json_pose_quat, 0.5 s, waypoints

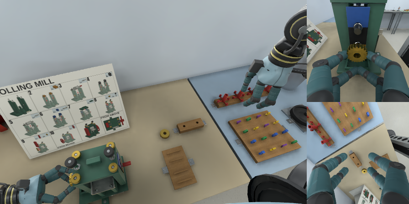R 333 -398 1130, 0 0 -100, -87 50 0, 43, tips 18 -30 131, 19 30 131, -19 30 131, -19 -30 131. L 303 215 914, 2 -95 -31, -100 -3 0, 33, tips 18 23 130, 19 -26 131, -19 -5 125, -19 5 125. Base. Camera 125 -21 1485, 60 -17 -78, -28 -96 0
{"right": {"position": [0.333, -0.398, 1.130], "rotation": [0.002, -0.501, 0.866, 0.000], "gripper": 0.043, "thumb": [0.018, -0.030, 0.131], "index": [0.019, 0.030, 0.131], "middle": [-0.019, 0.030, 0.131], "ring": [-0.019, -0.030, 0.131]}, "left": {"position": [0.303, 0.215, 0.914], "rotation": [0.411, 0.579, -0.564, 0.422], "gripper": 0.033, "thumb": [0.018, 0.023, 0.130], "index": [0.019, -0.026, 0.131], "middle": [-0.019, -0.005, 0.125], "ring": [-0.019, 0.005, 0.125]}, "base": [0.000, 0.000, 0.000]}

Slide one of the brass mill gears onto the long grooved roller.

{"right": {"gripper": 0.044, "ring": [-0.019, -0.031, 0.131]}, "left": {"position": [0.304, 0.200, 0.914], "rotation": [0.414, 0.579, -0.560, 0.424], "gripper": 0.019, "thumb": [0.019, -0.006, 0.117], "index": [0.020, 0.019, 0.105], "middle": [-0.019, 0.018, 0.109], "ring": [-0.019, -0.018, 0.109]}}
